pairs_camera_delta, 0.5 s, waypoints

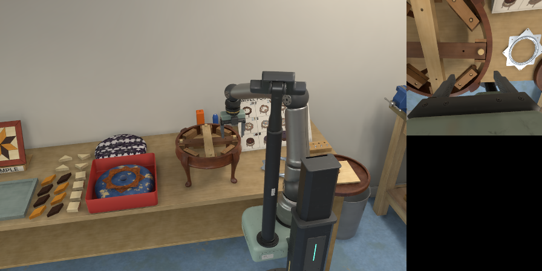R 143 -7 1830, 4 85 53, 98 -12 13, 88. Base. Camera 1224, -5 -84 -53

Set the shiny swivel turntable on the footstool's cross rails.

position x=+115 y=+11 z=+30 rotation rx=-0.1 ry=+0.2 rz=-0.2 | base forward=+0 left=+0 turn_left=+0.0
